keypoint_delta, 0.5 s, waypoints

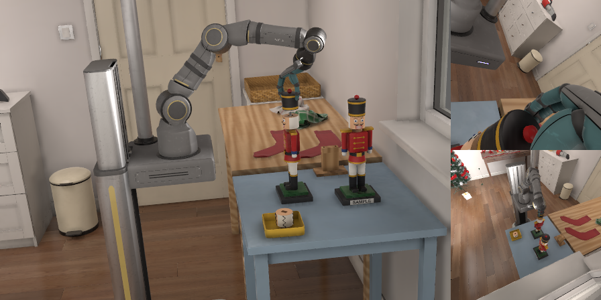R 177 459 1872, 0 100 0, -67 0 74, 49, tips 13 6 105, 18 68 105, 3 67 105. Base. Camera 822, -2 32 95, 100 8 0

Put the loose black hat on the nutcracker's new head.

R501512502487500512507499489t501523497i499486498m501491498 B500500500
